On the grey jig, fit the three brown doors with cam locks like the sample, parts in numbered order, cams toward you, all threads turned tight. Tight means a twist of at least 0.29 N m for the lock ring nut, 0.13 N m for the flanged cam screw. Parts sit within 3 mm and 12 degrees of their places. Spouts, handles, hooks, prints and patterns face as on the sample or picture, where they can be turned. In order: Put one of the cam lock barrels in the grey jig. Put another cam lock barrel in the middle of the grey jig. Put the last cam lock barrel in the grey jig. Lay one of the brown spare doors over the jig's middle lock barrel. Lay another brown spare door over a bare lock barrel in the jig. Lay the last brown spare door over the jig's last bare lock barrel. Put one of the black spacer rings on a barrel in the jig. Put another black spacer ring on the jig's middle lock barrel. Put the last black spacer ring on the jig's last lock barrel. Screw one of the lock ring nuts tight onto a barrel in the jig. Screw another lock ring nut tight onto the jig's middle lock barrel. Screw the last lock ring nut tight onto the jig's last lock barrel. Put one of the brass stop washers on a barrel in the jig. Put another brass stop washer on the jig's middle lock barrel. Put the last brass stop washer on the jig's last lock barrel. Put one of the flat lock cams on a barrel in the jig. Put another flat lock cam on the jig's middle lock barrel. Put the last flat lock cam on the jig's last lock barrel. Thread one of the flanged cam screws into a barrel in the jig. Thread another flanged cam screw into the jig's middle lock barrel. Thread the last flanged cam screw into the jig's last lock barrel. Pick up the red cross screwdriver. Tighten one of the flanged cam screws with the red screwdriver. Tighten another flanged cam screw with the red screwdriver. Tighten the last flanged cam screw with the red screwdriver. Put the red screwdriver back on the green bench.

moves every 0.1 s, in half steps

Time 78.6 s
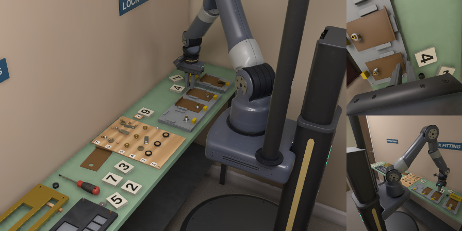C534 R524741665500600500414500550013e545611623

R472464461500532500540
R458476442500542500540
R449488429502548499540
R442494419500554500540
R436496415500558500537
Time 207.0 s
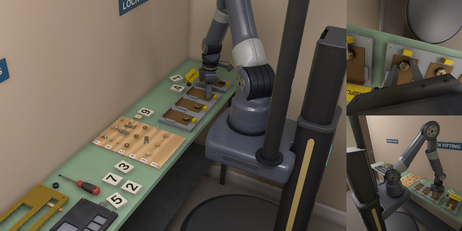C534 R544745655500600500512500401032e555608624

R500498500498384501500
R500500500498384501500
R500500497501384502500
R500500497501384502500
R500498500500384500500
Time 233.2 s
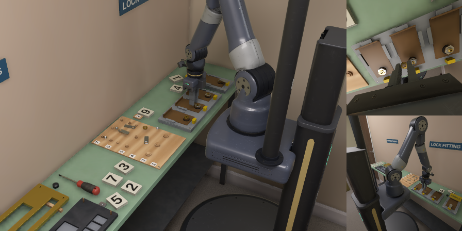C534 R528739629500600499554501584017e544601606

R534510527
R519512516
R509508509
hold
hold
hold
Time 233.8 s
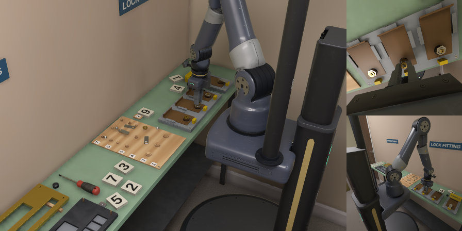C534 R532741632500600500554500584017e546602610

hold
hold
R499500498
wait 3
R500502500501500494500
R499504498505500486500
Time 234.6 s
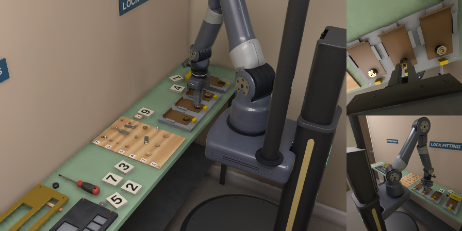C534 R532741632501600500554499584017e545602610

R497504500506500481500
R497506500506500484500
R500508500505500489500
R503506500
R506502501
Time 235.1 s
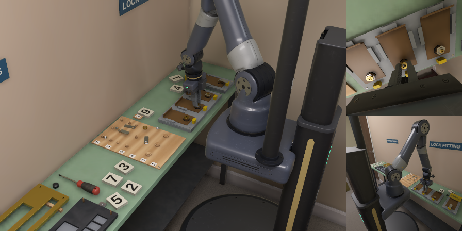C534 R531743632513599504553489584017e540604609

R507504500498500504500
R507504500496500508500
R507504500495500514500
R506504501494500519500
R504504499496500515500
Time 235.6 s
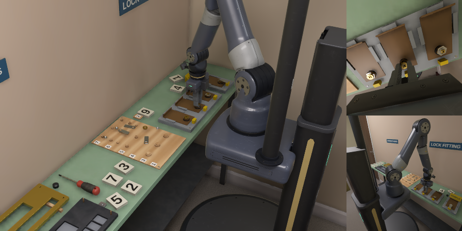C534 R532742632503600501554498584017e544603611

R502506499497500507500
R499506498
R499506498
R500504500
hold
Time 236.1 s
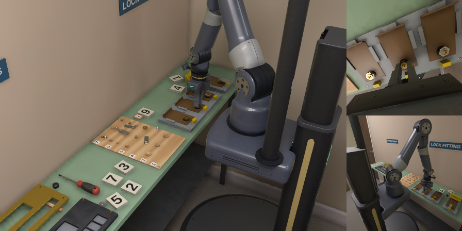C534 R532744632500600500554500584017e544604613

hold
R500500500
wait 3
R500500500500500500511
hold
hold
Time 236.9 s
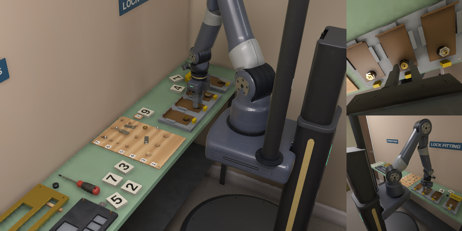C534 R532744632500600500554500584028e544604613

hold
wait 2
R500488500
R498478497
R483476487
R465482476500500500503
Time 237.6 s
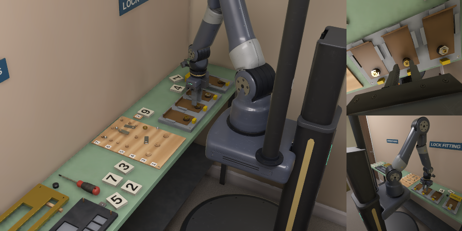C534 R529740630500600500554500584028e545602609

R447490464
R437494457500498500500
R428496451
R421498446
R416500442
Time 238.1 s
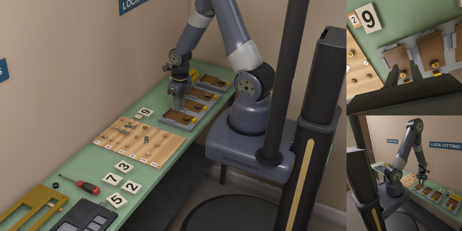C534 R510739617501600500553499585031e535601599

R417500444500498500500
R415500443
R417502444500498503500
R421502446
R429504450498498501500
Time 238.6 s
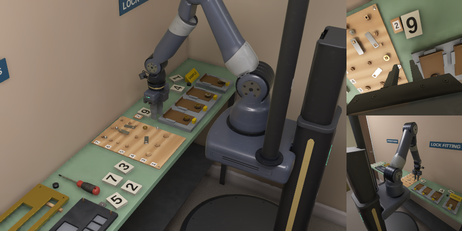C534 R487739602500600501552500585031e524605588

R438510458
R452516468
R472518481
R489520491
R498512497
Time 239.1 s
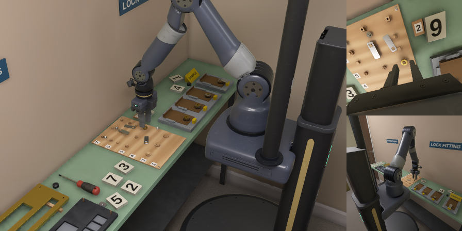C534 R478744595500600500552500586031e516610584

R500504500
R501498502500498500500
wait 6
R503498500
hold
hold
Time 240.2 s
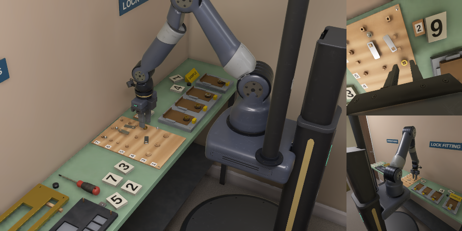C534 R478744596500600500551500586031e515610585

R503510500500502500500
R503518500500504500500
R503518500
R501514502
hold
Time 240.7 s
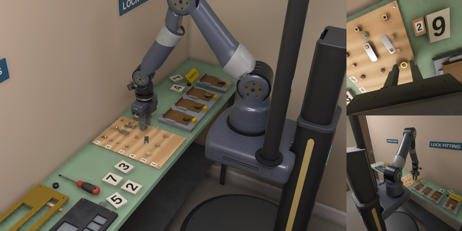C534 R478747596500600500552500585031e513612585

hold
R502498499500500500469
hold
hold
hold
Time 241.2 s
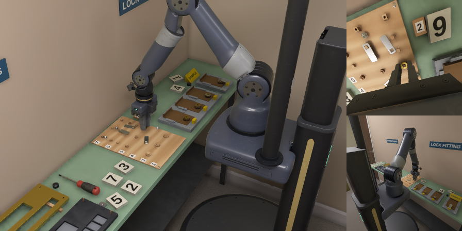C534 R478748596500600500552500585017e513613585

hold
hold
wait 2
R501486502
R504472502
R514464509
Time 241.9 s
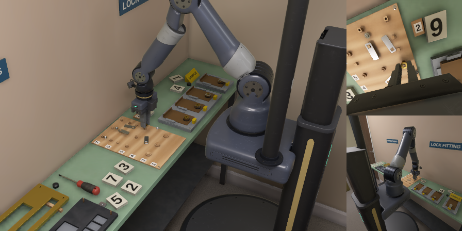C534 R479744596500600500552500585017e515611585

R528464522
R542472538
R556482551
R568490560
R577496566
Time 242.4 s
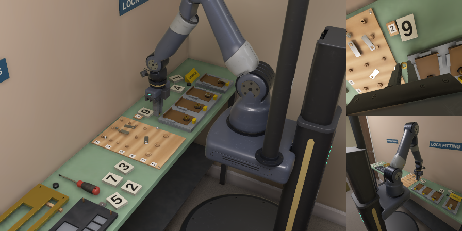C534 R493739609500600500552500585017e525604591

R582498569500500500500
R579498569
R579500569
R577500570
R577500570
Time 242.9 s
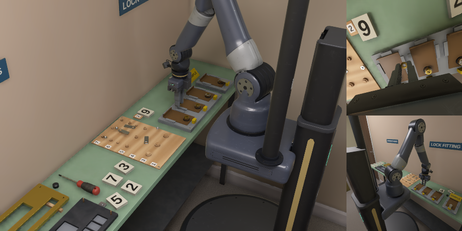C534 R514739628500600499552501585017e536602603

R580500570
R579500569
R577498570500498500500
R575500567
R570502563
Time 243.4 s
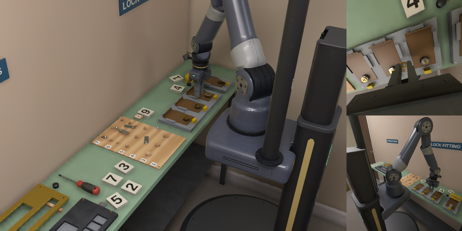C534 R535739646499600499552501586017e550603614

R559502554502500499500
R548504542
R533508528
R519512516
R507508507
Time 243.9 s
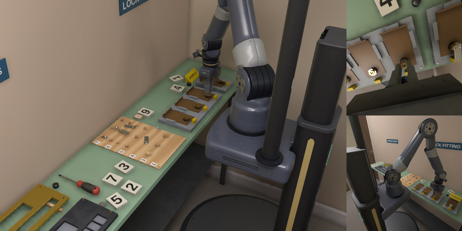C534 R544741655500600500552500586017e556606620

hold
R500500500
hold
hold
hold
R499498498
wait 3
R500502497501500494500
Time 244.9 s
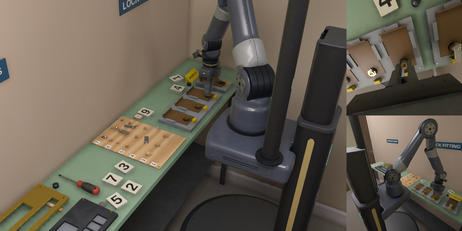C534 R544741655501600500552500586017e556606621

R498504497504500485500
R496504498506498481500
R499504498506498484500
R502506499503500490500
R503506500502500496500
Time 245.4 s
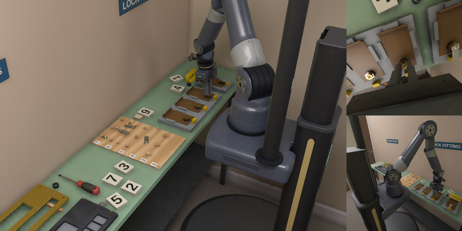C534 R544742654513599504550490586017e550607620

R504502502
R506502501498500504500
R506502501497500510500
R504502499494500516500
R502502499494500519500
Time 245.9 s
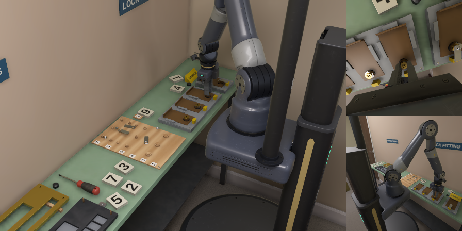C534 R544743655505600501551497586017e553607621

R502502499496500515500
hold
R499504498
R499506498
R499504498
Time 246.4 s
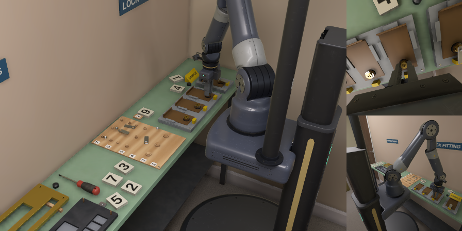C534 R544744655500600500551500586017e555608623

hold
hold
R500500500
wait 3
R500500500500500500511
hold
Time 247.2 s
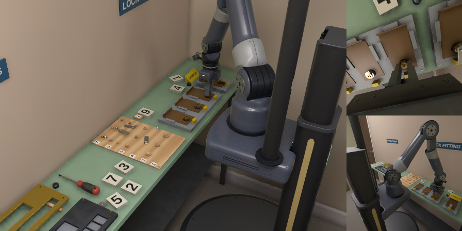C534 R544744655500600500551500586022e555608623

hold
hold
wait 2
R500486497
R496476495500502500500
R481476484500514500500
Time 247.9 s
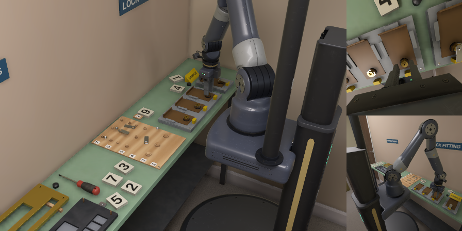C534 R544741654500600500551500586028e556606621

R463484472500526500529
R446490463500532500500
R436494455500534500500
R425498448500534500500
R419500442500534500500
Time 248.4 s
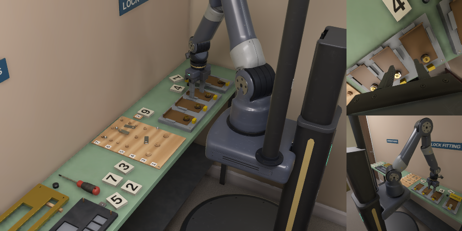C534 R529739644500600500573500568055e547604613

R414500439500534500500
R415498440500534500500
R416500442500532500500
R415500440498532501500
R415500440500534503500
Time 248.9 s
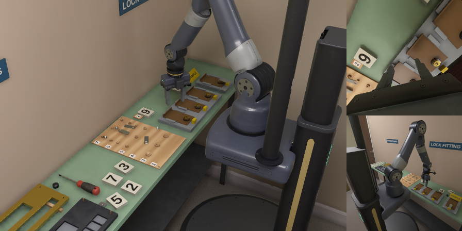C534 R505739627501600500591499542057e533604603

R416498442501534502500
R416500442500534500500
R414500442498534501500
R415500443498534501500
R414500442501534502500
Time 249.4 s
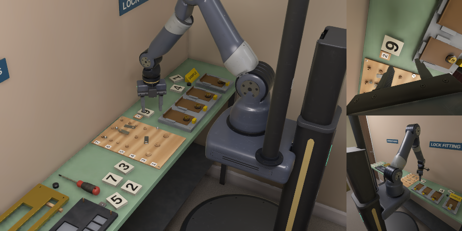C534 R482739611501600500599499511057e521608592

R420502444501534502500
R428506448498532501500
R440516457498532501500
R455524468500534500500
R476524483500528500500
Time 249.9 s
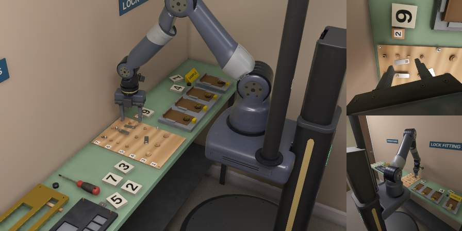C534 R464742598501600500598499480057e510615585

R490522493500520503500
R499514498500512503500
hold
hold
hold
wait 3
